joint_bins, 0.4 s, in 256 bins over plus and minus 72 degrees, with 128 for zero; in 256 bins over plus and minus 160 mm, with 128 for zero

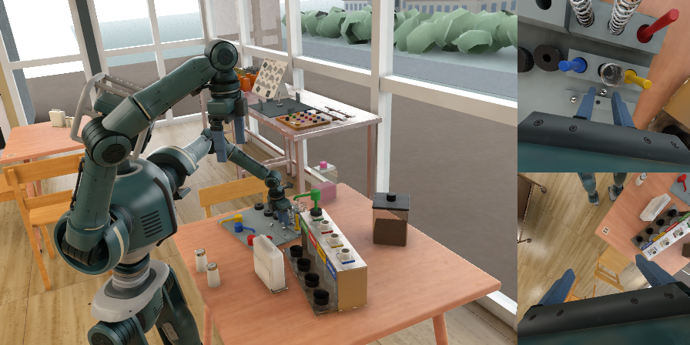R joints 155 7 -126 52 -27 115 -142, 406 -94 1466, 0 0 -100, 0 100 0, 110. L joints 63 94 -100 88 85 -46 -133, 305 619 870, 11 13 -99, 76 -65 0, 30. Torso joints 481. Base. Camera 788 -996 1804, -31 87 -38, 95 30 -8

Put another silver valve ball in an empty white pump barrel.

128 128 128 128 128 128 128 255 125 124 125 124 129 134 129 52 128 128 128 128
